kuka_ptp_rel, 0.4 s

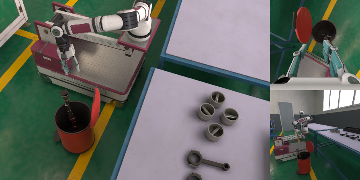R joints 80 60 -73 93 75 87 79, 143 -522 695, 29 -19 -94, -88 -44 -18, 51. Torso joints 124. Camera 698 -1299 1807, -13 57 -81, 94 34 9

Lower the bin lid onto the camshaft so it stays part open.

PTP_REL {A1 -14.66, A2 4.07, A3 -4.76, A4 -4.21, A5 -6.19, A6 -1.22, A7 21.63}
GRIP(47.9)
